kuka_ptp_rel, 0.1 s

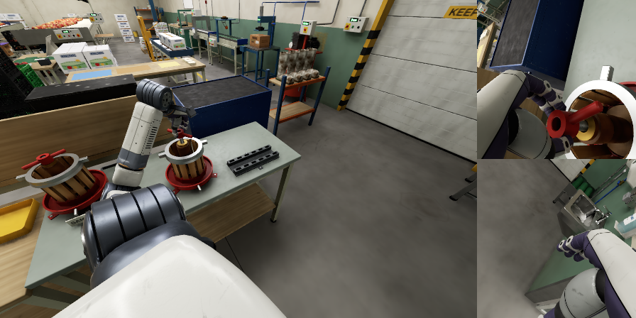R joints 112 67 -60 90 -96 106 -159, 491 -426 549, 0 0 -100, 100 0 0, 96, tips 15 -12 123, 21 106 124, 4 106 125, -13 107 122, -28 104 102. L joints -16 50 63 116 38 -104 2, 295 659 271, -14 19 -97, -81 -58 0, 28, tips 15 -24 124, 24 -67 125, 6 -67 125, -10 -42 56, -22 -41 51. Torso joints 731. Head 50 43. Camera 104 64 649, 48 56 -68, 76 -65 0

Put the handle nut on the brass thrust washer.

L: PTP_REL {A1 -0.10, A2 -0.28, A3 -0.10, A4 0.19, A5 -0.13, A6 0.14, A7 0.04}
L: GRIP(12.9)
